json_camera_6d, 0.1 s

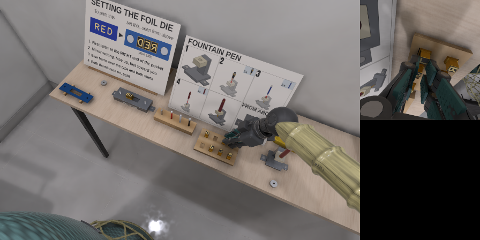R 192 76 839, -43 31 85, -40 78 -49, 14. Base. Camera 801, 5 -51 -86
{"arm": {"position": [0.192, 0.076, 0.839], "rotation": [0.810, 0.546, 0.215, -0.396, 0.779, -0.486], "gripper": 0.014}, "base": [0.000, 0.000, 0.000]}

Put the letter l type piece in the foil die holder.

{"arm": {"position": [0.192, 0.068, 0.825], "rotation": [0.810, 0.545, 0.218, -0.394, 0.780, -0.486], "gripper": 0.000}, "base": [0.000, 0.000, 0.000]}
